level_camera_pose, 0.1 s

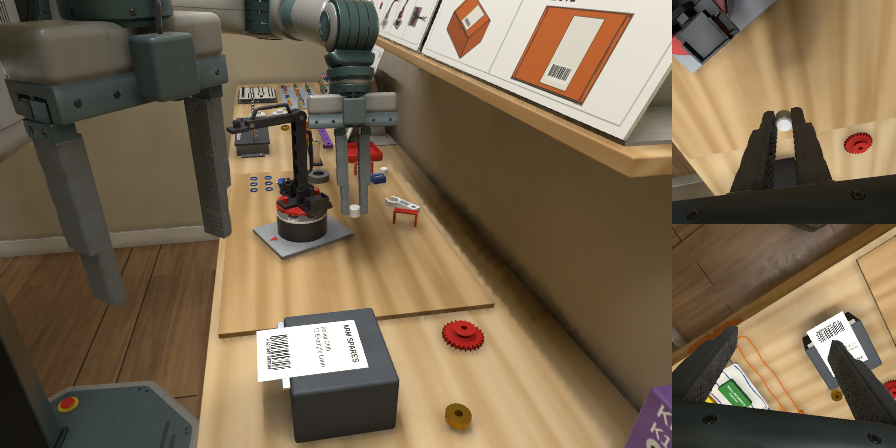R -132 187 306, 0 100 0, 51 0 86, 97. L 28 310 637, 4 96 -28, 100 -1 8, 17. Camera 433, 0 47 88, 100 0 0
R467547327500600500551500586097 L507578409504596472600499508017

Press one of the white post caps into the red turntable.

L504574415500596472600499497008
